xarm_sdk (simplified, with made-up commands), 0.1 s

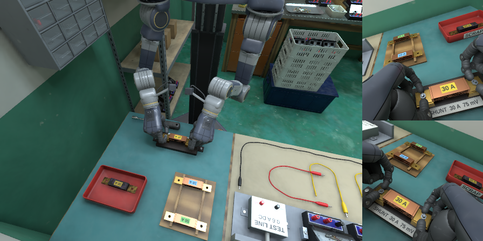R 459 -60 34, -5 36 -93, 99 14 0, 5, tips 18 33 106, 18 60 108, 7 45 63, -10 41 56, -22 41 51. L 460 38 35, 4 -37 -93, -99 -13 1, 4, tips 18 -33 106, 19 -60 108, 7 -44 63, -10 -42 56, -22 -41 51. Base. Camera 847 106 633, -62 -17 -77, -25 97 0
right.set_servo_cartesian([458.7, -59.5, 34.1, -179.7, -21.5, 97.7])
right.set_gripper_position(43)
right.move_thumb(18.0, 32.5, 105.7)
right.move_index(18.1, 59.8, 108.1)
right.move_middle(6.7, 45.0, 62.9)
right.move_ring(-10.0, 41.1, 56.3)
right.move_little(-21.7, 41.3, 50.8)
left.set_servo_cartesian([460.2, 37.6, 35.2, 179.3, -21.7, -82.0])
left.set_gripper_position(37)
left.move_thumb(17.7, -32.8, 106.1)
left.move_index(18.8, -59.6, 108.5)
left.move_middle(6.9, -44.3, 62.8)
left.move_ring(-9.7, -41.6, 56.1)
left.move_little(-21.9, -41.5, 51.1)
base.move(0.0, 0.0, 0.0)

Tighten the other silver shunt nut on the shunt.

right.set_servo_cartesian([459.8, -60.1, 34.1, -180.2, -21.8, 118.9])
right.set_gripper_position(48)
right.move_thumb(18.1, 32.5, 105.8)
right.move_index(17.6, 59.9, 108.6)
right.move_middle(6.8, 45.1, 62.9)
right.move_ring(-10.2, 41.1, 56.1)
right.move_little(-21.2, 41.1, 51.2)
left.set_servo_cartesian([462.2, 37.9, 35.0, 179.6, -21.7, -61.4])
left.set_gripper_position(36)
left.move_thumb(17.8, -32.8, 105.9)
left.move_index(18.4, -60.9, 108.0)
left.move_middle(6.9, -43.7, 65.2)
left.move_ring(-9.8, -41.5, 57.5)
left.move_little(-21.3, -40.8, 51.3)
base.move(0.1, 0.0, 0.0)
